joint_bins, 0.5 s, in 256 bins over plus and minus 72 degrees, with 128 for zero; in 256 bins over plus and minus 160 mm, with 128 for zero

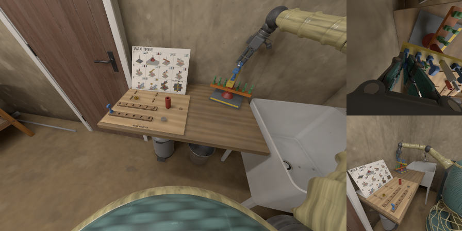R joints 128 49 53 65 -52 -81 -45, 892 -491 216, 20 27 -94, -80 60 0, 9. Torso joints 464. Base. Camera 133 -6 477, 72 -4 -69, -6 -100 0

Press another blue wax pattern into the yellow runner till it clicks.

126 129 130 129 126 129 129 0 128 128 128 128
